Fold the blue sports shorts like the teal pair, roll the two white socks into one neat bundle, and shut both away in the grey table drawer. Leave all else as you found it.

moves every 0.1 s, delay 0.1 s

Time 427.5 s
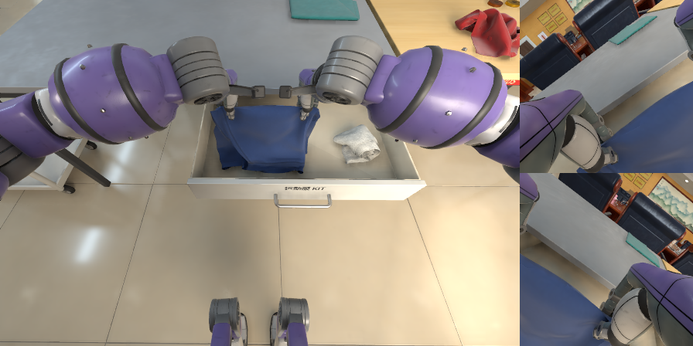C560 R529592353500599511500489599004t516530625i522549625m504548626r488546621e596553288 L486592353500599511500511401003t515467625i522449626m505449626r487451622e416553294 E500560

R500513512502500500500e498503501 L501513511502500500500
R501512512 L501513511
R501511511502500500500 L500512512
R500510509 L500509510501500499500
R500507506 L500506506502500500500
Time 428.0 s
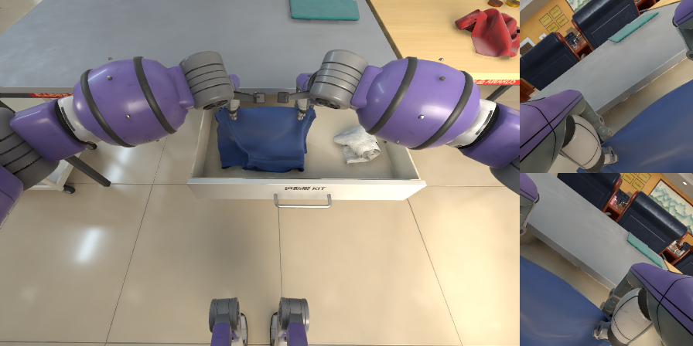C560 R529599359500599514500486599004t516530625i522549625m504548626r488546621e594555288 L486600360500599513500513401003t515467625i522449626m505449626r487451622e418556294 E500560

R500502503 L500502503501500500500
hold
hold
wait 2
R500502501 L500502501501500500500
R500505503501500500500 L500505503
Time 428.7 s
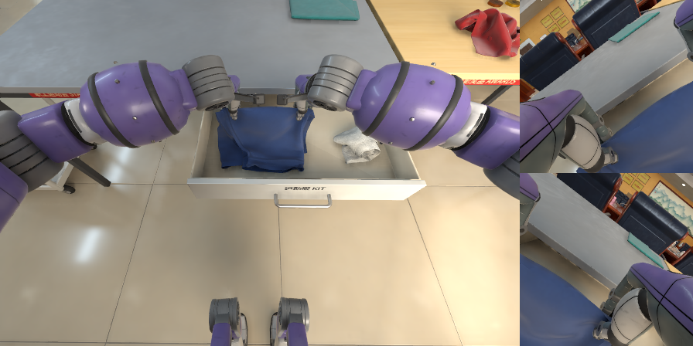C560 R529600360500599514500486599004t516530625i522549625m504548626r488546621e594555289 L486600361500599514500514401003t515467625i522449626m505449626r487451622e418556294 E500560

R500508506 L501508505501500500500
R501509508502500500500 L500509507502500500500
R501510508 L500510508
R500511508502500500500 L500510509502500500500
R500510508 L500511508
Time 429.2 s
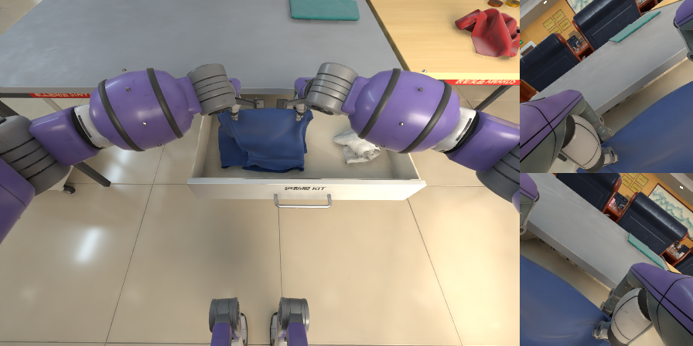C560 R530605364500599516500484599004t516530625i522549625m504548626r488546621e592558289 L486605364500599516500516401003t515467625i522449626m505449626r487451622e420559294 E500560

R501510508502500500500 L501511508501500500500e504501502
R500510508 L501510509502500500500
R500511508501501501500 L500509509
R500510509502500501500 L500510508502500500500
R501510509503500500500 L500510509
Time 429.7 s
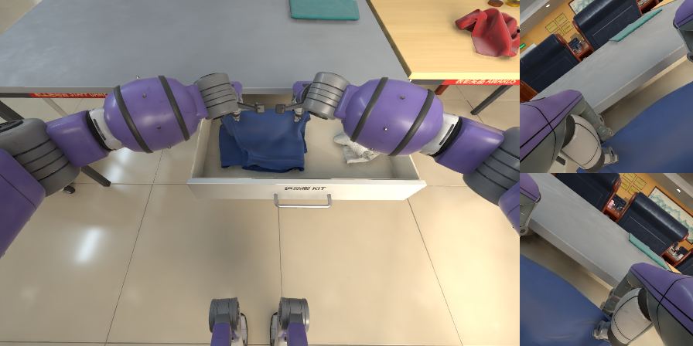C560 R530610369500598519500481598004t516530625i522549625m504548626r488546621e589560289 L486610369500598519500519402003t515467625i522449626m505449626r487451622e423560294 E500560

R501510509e495501502 L500510509502500500500
R500510509502500500500 L500510509503500500500
R500509509503500500500 L500510509503500500500
R500510509 L501510508502500500500
R500510509502500500500 L501509509502500500500
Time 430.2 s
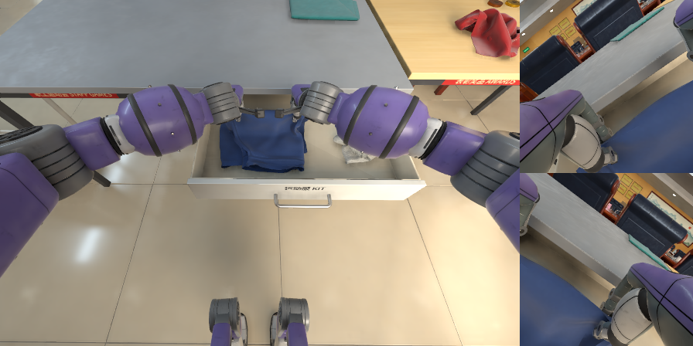C560 R530616374500597523500477597004t516530625i522549625m504548626r488546621e586562290 L486616374500597523500523403003t515467625i522449626m505449627r487451622e427563294 E500560

R500510509502500500500 L500510509502500500500
R501510508503500500500 L500510508503500500500
R501510508503500500500 L500511508503500500500
R500511508503501500500 L500511508503500500500
R500511508 L501511508
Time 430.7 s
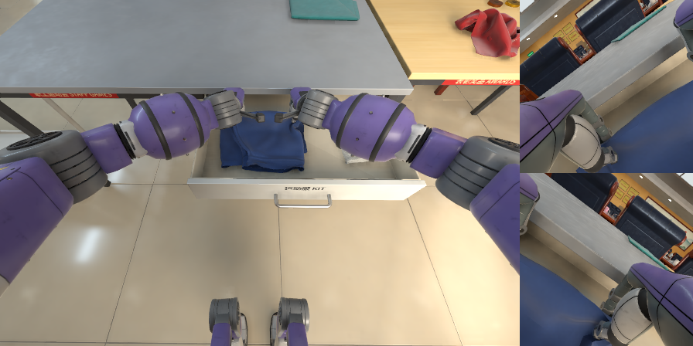C560 R530622380500596527500473596004t516530625i522549625m504549626r488546621e582565290 L487622380500596527500527404003t515467625i522449626m505449627r487451622e431566294 E500560

R500511507502500500500 L500511507502500500500
R500510507503500500500 L500511507503500500500
R500509505503500500500 L500510505
R500507504 L500507503502500500500
R501504502 L499505501
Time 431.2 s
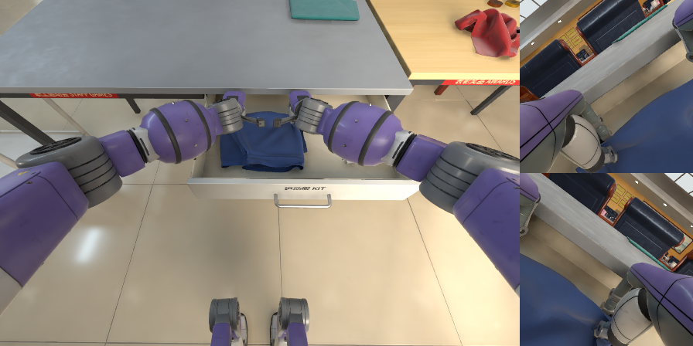C560 R530627383500595531500469595004t516530625i522549625m504549626r488546621e579568290 L487627383500595530500530405003t515466625i522449626m505449627r487451622e434568294 E500560

hold
hold
hold
Rt505544478i496476487m501488492r500499499 L499502500t506458478i497525487m500514492r501500500
R501500499t502525490i499495497m500502497r499509501 L499501499t503477490i499508495m499501496r500491500
Rt500501499i499514500m500517501r500516501 L499500499t501502499i500488500m498483501r500483500
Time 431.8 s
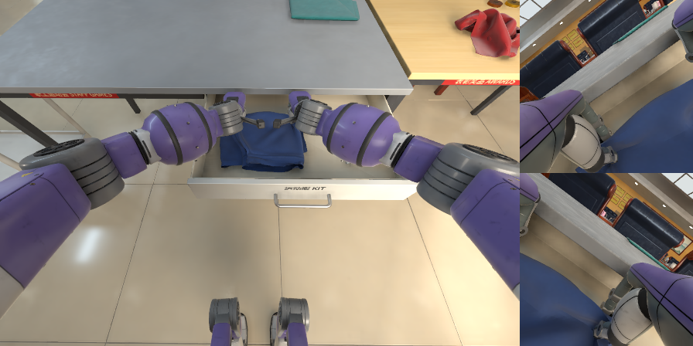C560 R530627383500595531500469595005t516531624i522551626m504551626r487549621e579568290 L487627383500595531500531405004t515466624i521447626m506447627r487448623e434568294 E500560

R500499498t499491500i499520500m500519499r500519501 L499499498t500512501i500482500m498481499r500482499
R500498498t499487501i499520499m500517499r501515499 L500498498t500516501i499482499m500483499r501486499e497496502
R500497498r500511499 L500498498t500514501m500492499r501492499
R500497498t500495500i500504500m500504500 L500497498t500505500i499497500m500498500
R499496498i500499500r500502501 L500497497t499500500i500501500m500501500r500499500
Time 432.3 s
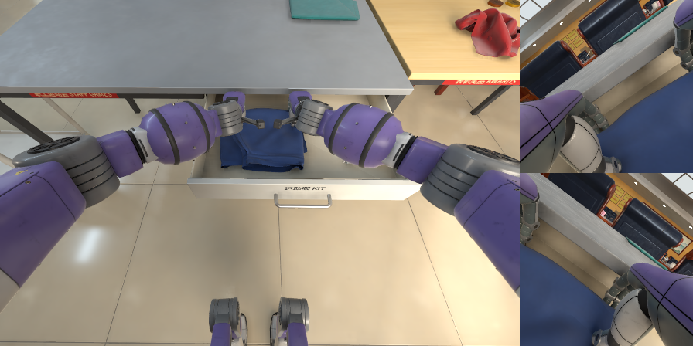C560 R530626382500595531500469595037t515521624i521574625m504572625r488572621e580568289 L487626382500595531500531405038t515480625i521427625m504427626r488428621e433567294 E500560

R499496498t500501500m500499500 L499496497t500498500
R500495498e504495501 L500495498
R500494498r500498500 L500494499
R501494498t500506499i500497500m500499500r500495500 L500493499
R500493498t501509498i500495499m500498499 L500492498
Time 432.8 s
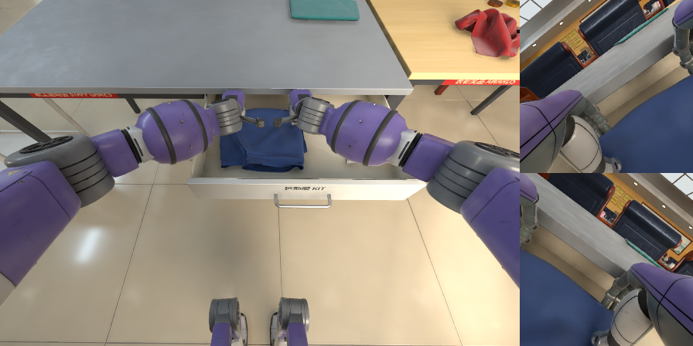C560 R530623380500595531500469595033t515523624i521571625m504571625r488570622e582566290 L487623381500595531500531405035t515478625i521429625m504428625r488428621e431566294 E500560

R500490499t500507499i500496500r500496500 L500490499
R500488500t500496501i500502500m500501500r500504500 L500488500499500500500
R500487500499500500500 L500487500
R500485500 L500484500499500500500
R500483499498500500500t500497500 L500483499498500500500
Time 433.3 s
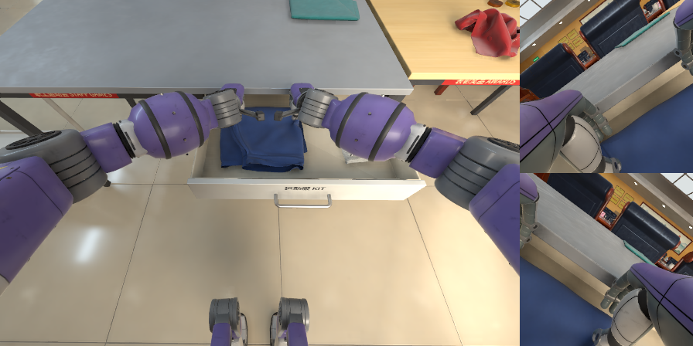C560 R530616380500595530500470595033t515524624i521571625m504571625r488571622e584564290 L487616380500595530500530405035t515478625i521429625m504428625r488428621e429564295 E500560

R500482498 L500482498498500500500
R500481497498500500500 L500481497498500500500
R500482495497500500500e507488503 L500482496498500500500e494488504
R500481494e507487503 L500482494497500500500
R499484493498500500500 L499484493497500500500
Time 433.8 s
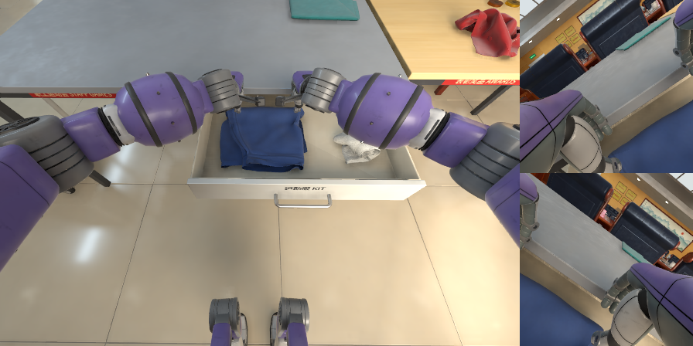C560 R530606378500596527500473596035t515522624i521571625m504571625r488572622e587558291 L487606378500596526500526404035t515478625i521429625m504428625r488428621e426558296 E500560

R500487494497500500500 L500487493498500500500
R500492496 L500492496
hold
hold
hold
hold
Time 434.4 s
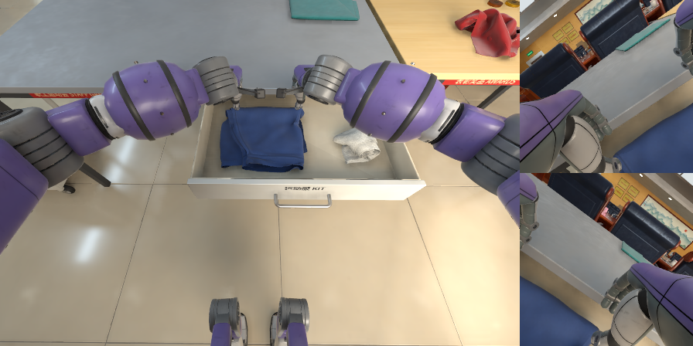C560 R530603376500597524500476597035t515522624i521571625m504571625r488572622e588556292 L487603376500597525500525403035t515478625i521429625m504428625r488428621e424557297 E500560

hold
R499500501
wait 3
R500503500501500500500t500505500i500496500m500496500r500494500 L500502500t500495500i500505500m500505500r500504500
R500506501502500500500 L500505501501500500500
R500509501502500500500t500505500m500496500r500494500 L501509501502500500500t500495500i500505500m500505500r500504500
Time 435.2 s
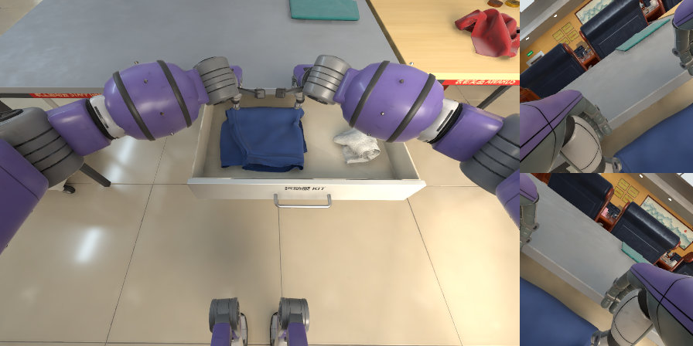C560 R530603376500597525500475597030t515524624i521569625m504570625r488569622e588557292 L486603376500597525500525403030t515475625i521431625m504431625r488430621e424557296 E500560

R500511501502500500500t500504500i500496500m500496500r500494500 L501511501503500500500t500495500i500505500m500505500r500504500
R500513501503500500500t500504500m500496500r500494500 L500513502503500500500t500495500i500505500m500505500r500504500
R500514502504500500500t500504500i500496500m500496500r500494499 L500515502503500500500t500496500i500505500m500505500r500504500
R501516502504500500500t500504500i500496500m500496500r500494499 L500515502504500500500t500495500i500505500m500506500r500504500
R501515503503500500500t500504500i500496500m500496500r500494500 L500515503504500500500t500495500i500505500m500506500r500504500
